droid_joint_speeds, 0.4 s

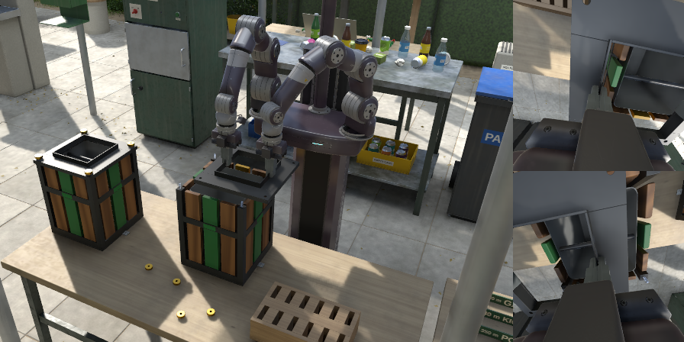R joints 0 6 34 107 0 33 -1, 383 -189 425, 0 0 -100, 0 -100 0, 3. L joints -33 9 43 84 0 44 33, 383 -16 427, -1 1 -100, 0 -100 -1, 3. Torso joints 774. Base. Camera 1749 567 1323, -78 -36 -51, -43 90 2

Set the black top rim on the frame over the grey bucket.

[0.50, 0.16, 0.00, -0.15, 0.00, -0.02, -0.50, 1.00, -0.31, 0.48, -0.19, -0.46, 0.00, 0.17, 0.30, 1.00, 0.000, 0.000, 0.000, 0.000]
